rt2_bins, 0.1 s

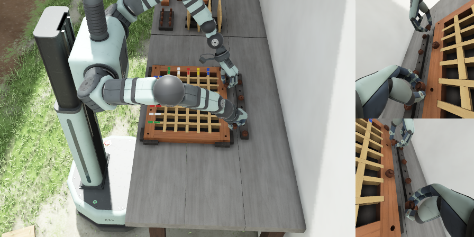R 566 -123 60, 0 1 -100, 76 65 0, 17, tips 12 24 104, 20 54 105, 5 54 105, -8 35 48. L 550 116 59, 0 -1 -100, -77 64 -1, 18, tips 12 -23 104, 21 -54 106, 5 -52 105, -8 -34 49. Base. Camera 369 -1045 1160, -2 65 -76, 100 4 1

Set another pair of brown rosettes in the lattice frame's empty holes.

0 122 122 127 128 128 128 249 129 127 128 128 128 128 128 129 128 128 128 128 125 128 128 128 128 128 244 128 128 128 128 128 128 128 128 128 128 128 129 128 128 128
